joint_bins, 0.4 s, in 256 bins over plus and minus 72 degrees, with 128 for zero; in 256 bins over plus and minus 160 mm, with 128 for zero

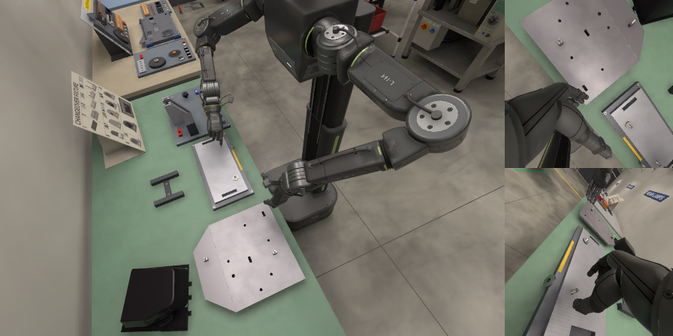R joints 61 39 -99 110 49 -32 4, 413 -15 957, 13 4 -99, 22 97 7, 30, tips 13 9 104, 12 68 105, 5 37 62, -8 34 56, -18 33 50. L joints 77 98 -113 121 89 -35 109, 351 331 1021, 23 -84 -48, -17 -52 83, 81, tips 13 11 103, 17 -89 104, 3 -90 105, -11 -90 102, -24 -88 86. Torso joints 892. Base. Camera 469 699 1701, -13 -56 -82, -92 38 -11

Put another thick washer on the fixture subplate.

108 131 145 135 101 120 159 31 128 136 128 128 123 128 128 128 128 128 128 128 128 128 128 128 128 128 128 128 128 128 255 128 128 128 128 128 128 128 128 128 128 128 128 128 128 128 128 128 128 128
